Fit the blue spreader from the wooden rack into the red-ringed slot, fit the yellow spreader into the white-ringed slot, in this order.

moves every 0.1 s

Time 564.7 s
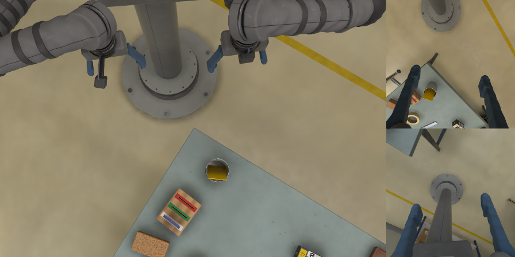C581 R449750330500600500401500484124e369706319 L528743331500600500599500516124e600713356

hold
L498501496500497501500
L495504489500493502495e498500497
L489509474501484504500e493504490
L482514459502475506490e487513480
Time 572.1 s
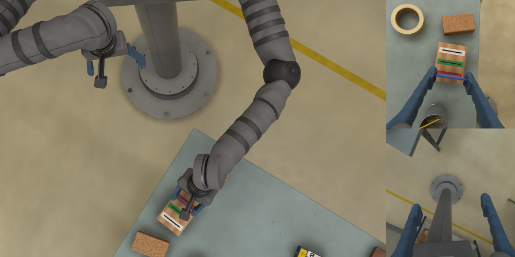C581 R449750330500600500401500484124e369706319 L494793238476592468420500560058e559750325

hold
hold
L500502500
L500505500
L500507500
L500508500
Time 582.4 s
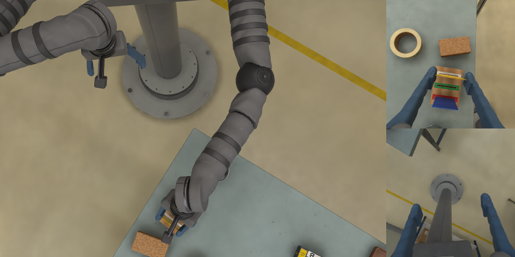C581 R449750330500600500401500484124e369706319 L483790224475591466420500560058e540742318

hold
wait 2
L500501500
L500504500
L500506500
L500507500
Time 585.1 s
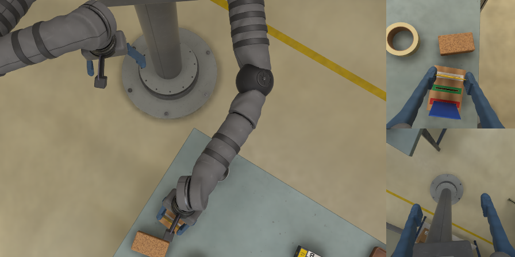C581 R449750330500600500401500484124e369706319 L483798224474590465420500560058e540747319

hold
hold
hold
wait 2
L500498500
L500493499
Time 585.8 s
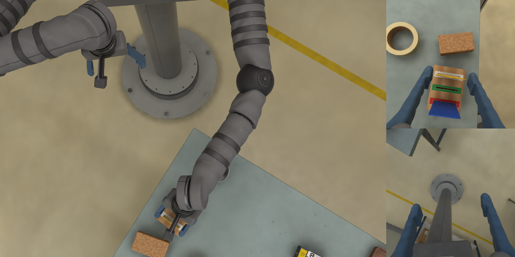C581 R449750330500600500401500484124e369706319 L483798224474590465420500560075e541747319

L500484500
L501472501
L502461505500500500521
L507455516
L511457527500500500540
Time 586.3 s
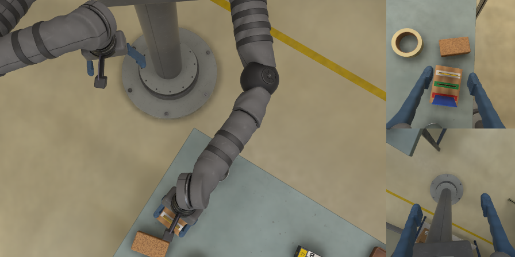C581 R449750330500600500401500484124e369706319 L484786226474590465420500560075e544741319

L516464536500500500540
L515473536501500500540
L512482529501501500531
L508489519
L504495510
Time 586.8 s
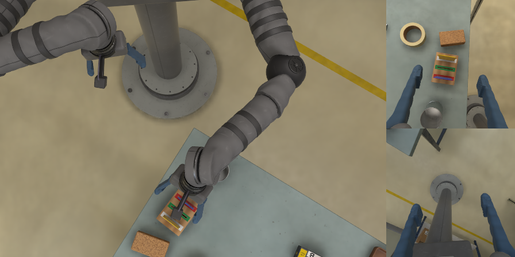C581 R449750330500600500401500484124e368706319 L489774239474590464420501560123e559737323

L502498504501500500500
hold
L500500500
hold
hold
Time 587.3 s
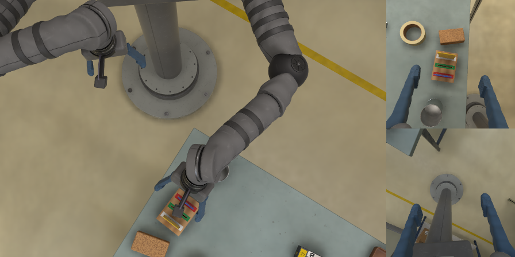C581 R449750330500600500401500484124e369706319 L490774240474590465420500560124e560736323

hold
hold
hold
hold
hold
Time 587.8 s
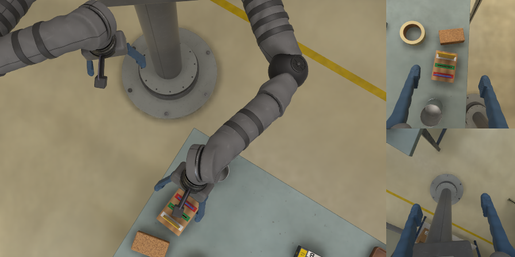C581 R449750330500600500401500484124e369706319 L490774240474590465420500560124e560736323

done
